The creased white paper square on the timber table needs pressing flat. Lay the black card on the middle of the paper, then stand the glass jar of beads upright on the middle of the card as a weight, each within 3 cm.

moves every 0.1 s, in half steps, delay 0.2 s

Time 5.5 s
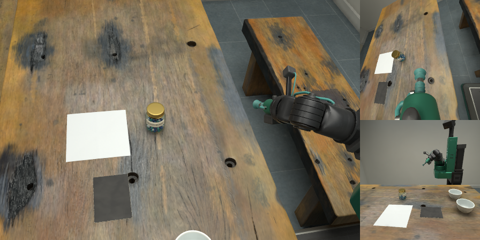C549 R562680422465562570593517532040e603657387

hold
R489502497494498501500
R474508490486496503500
R448516481479492507500
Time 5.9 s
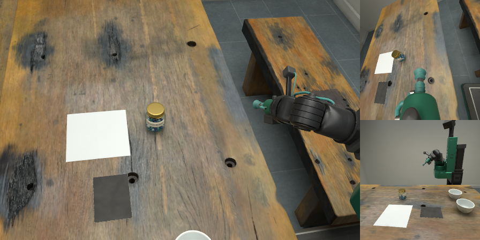C549 R561680422464562570593518532040e603657387

R424524472471490510500
R409530464466488513500
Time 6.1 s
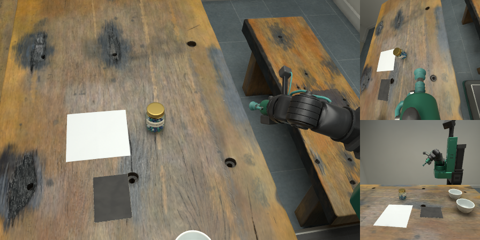C549 R558681421462566565592521532040e601657387

R402534461466486513500
R402538461467486514500
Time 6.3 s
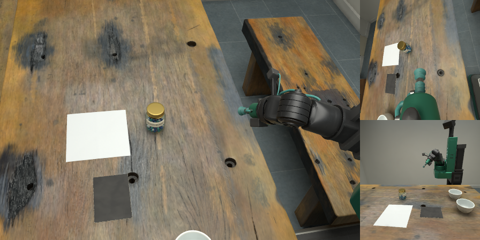C549 R549684417457571556590528533040e595657388

R402540461466486517500
R402542461467486519500
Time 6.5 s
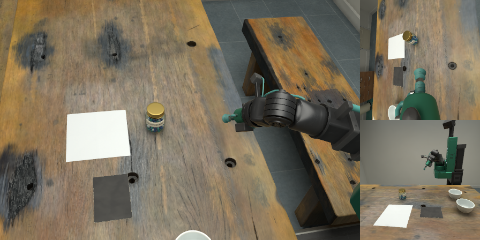C549 R538687413451575545587537534040e588657389

R404542465469486518500
R406544464470488517500
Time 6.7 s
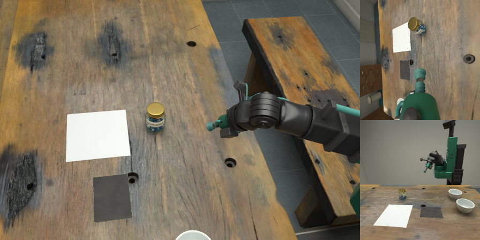C549 R528692409444576532582546533040e581660391

R403548463469488515500
R408548463475490505500
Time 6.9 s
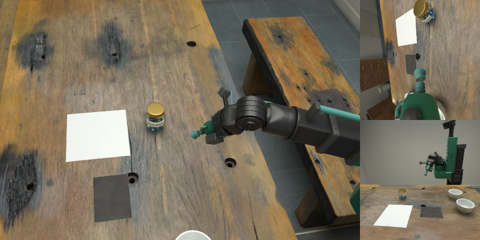C549 R517697405438576521578555531040e574663392

R407550465483494491500
R409554464489496476500
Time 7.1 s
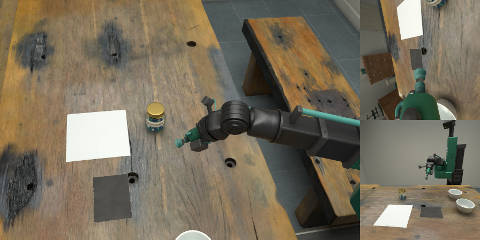C549 R507702401434574511574562528040e566668393

R410556466491498468500
R411560465495500464500
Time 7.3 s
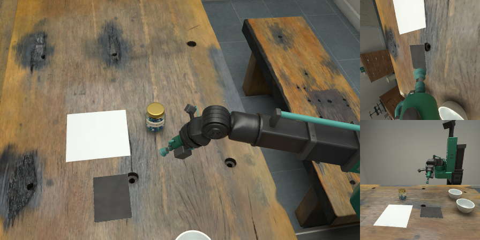C549 R497707397438578506577559526040e555672393

R414562466496500461500
R418566468496500461500
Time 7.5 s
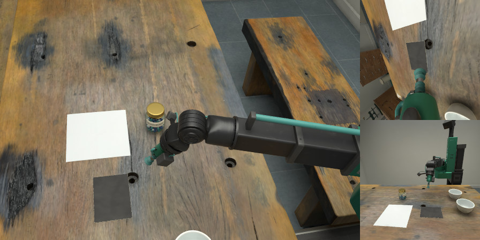C549 R487714393448585503583550525040e541674391

R421574471496498461500
R432576474498498460500
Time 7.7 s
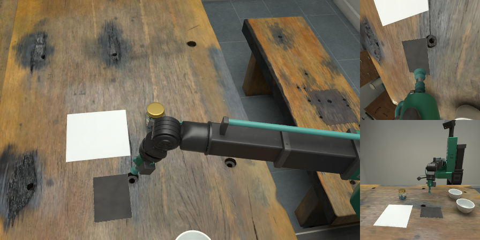C549 R478720390461592502590537524040e526677388

R447576479498500460500
R464566486498500464500
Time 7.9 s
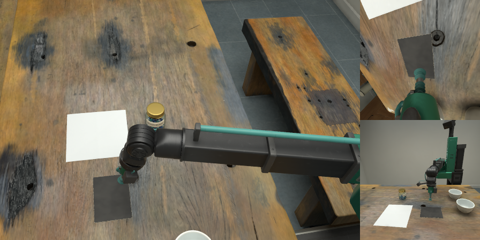C549 R470729387475597501594524525040e511681386

R483552494500500472500
R496528498501500481500
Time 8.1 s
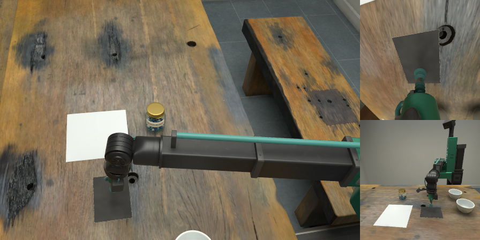C549 R465737385489599500596510524040e498687384

R500510500
hold
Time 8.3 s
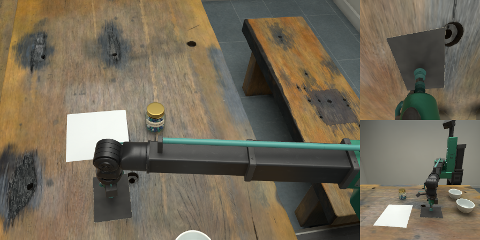C549 R464741384498600500597502524040e491692384

hold
R500500500500500500460
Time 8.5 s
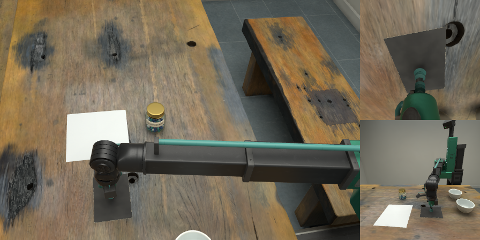C549 R464742384501600500597499524040e488693384

R500504500
R500508500
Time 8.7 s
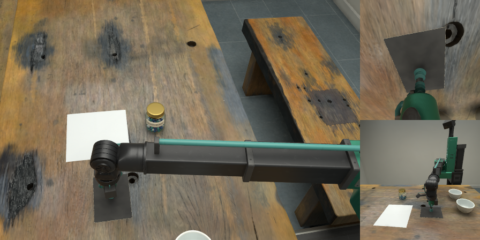C549 R464742384500600500597499524040e489693384

R500510500
R500510500
